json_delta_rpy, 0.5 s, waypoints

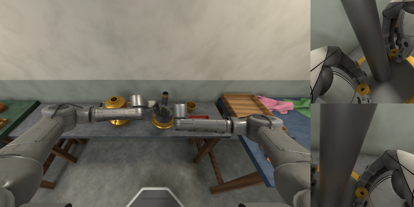R 636 -114 54, 12 24 -96, 89 -45 -1, 16, tips 16 36 133, 25 67 135, 6 70 136, -11 62 131. L 636 -6 53, -12 -22 -97, -89 46 1, 16, tips 16 -36 134, 25 -66 136, 6 -69 135, -11 -61 132. Base. Head 0 46. Camera 138 1 684, 69 0 -72, 0 -100 0

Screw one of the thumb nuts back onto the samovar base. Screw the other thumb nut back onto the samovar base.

{"right": {"position": {"x": -1.2, "y": -0.4, "z": -0.1}, "rotation": {"roll": -0.7, "pitch": -0.1, "yaw": -22.4}, "grip": 0.01, "thumb": {"thumb_x": -1.0, "thumb_y": 10.7, "thumb_z": -3.1}, "index": {"index_x": -1.4, "index_y": -7.0, "index_z": -1.9}, "middle": {"middle_x": -0.4, "middle_y": -8.7, "middle_z": -2.5}, "ring": {"ring_x": 0.0, "ring_y": -0.1, "ring_z": 0.0}}, "left": {"position": {"x": 2.7, "y": 2.0, "z": 0.8}, "rotation": {"roll": -0.7, "pitch": 0.2, "yaw": -22.2}, "grip": 0.01, "thumb": {"thumb_x": 0.0, "thumb_y": -12.9, "thumb_z": -4.0}, "index": {"index_x": -1.8, "index_y": 10.8, "index_z": -3.6}, "middle": {"middle_x": 0.1, "middle_y": 5.3, "middle_z": -2.0}}}
